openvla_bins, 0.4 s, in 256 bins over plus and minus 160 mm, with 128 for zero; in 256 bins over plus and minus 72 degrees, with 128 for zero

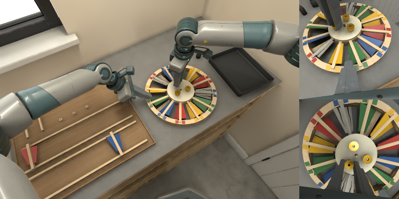R 127 -80 769, 3 51 86, -50 75 -42, 24. L -7 -15 759, 63 27 73, 23 84 -50, 0. Base. Camera 1549, -3 -51 -86

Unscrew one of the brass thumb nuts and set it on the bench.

128 129 128 125 84 53 1 128 128 128 128 128 128 0 128 128 128
